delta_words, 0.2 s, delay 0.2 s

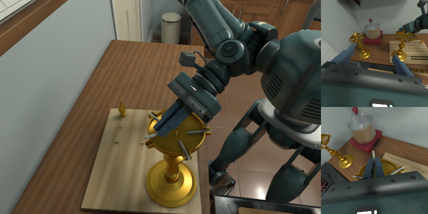R 8 362 298, -70 56 -45, -55 -1 83, 6. L 335 248 146, -91 37 -16, -2 37 93, 110. Base. Camera 667, 1 70 71, 100 -1 0

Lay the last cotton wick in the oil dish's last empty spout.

R down 5 away 1 tipaway 0 L right 0 B500500500
